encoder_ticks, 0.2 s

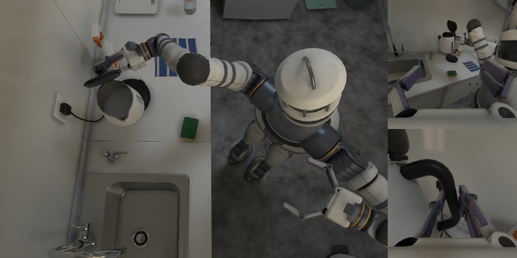R joints 158 8 -76 122 138 -88 46, 399 -578 295, 94 -32 -9, -31 -94 11, 29. L joints 148 88 101 133 156 47 -8, 253 118 402, 22 -96 -20, -93 -27 25, 120. Torso joints 388. Camera 498 -12 1104, -21 -22 -95, -72 70 -1
3846,2136,1189,3436,3618,1045,2572,29,3737,3048,3199,3565,3821,2588,1953,120,388

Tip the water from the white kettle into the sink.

3838,2097,1223,3370,3598,1051,2623,0,3736,3052,3198,3567,3823,2588,1949,120,389
